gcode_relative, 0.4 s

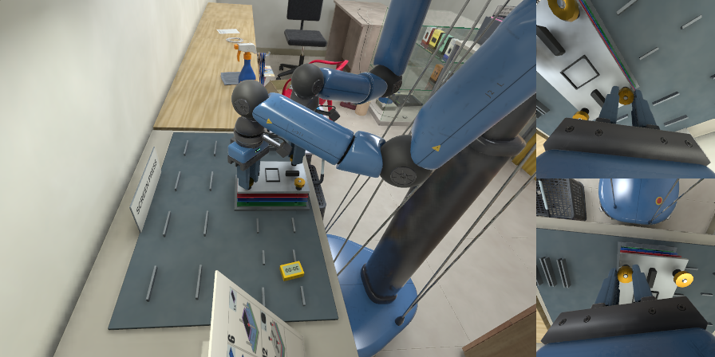R 325 -68 107, 0 0 -100, -28 96 0, 26. L 459 33 106, 0 0 -100, 65 76 0, 26. Base. Camera 470 555 593, -9 -73 -68, -100 6 6

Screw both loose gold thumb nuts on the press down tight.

T1 G91 G1 X-0.4 Y0.9 Z-0.2 A0.0 B0.0 C-48.4 S15.7
T2 G91 G1 X0.0 Y0.3 Z-0.2 A0.1 B0.0 C-48.4 S15.7
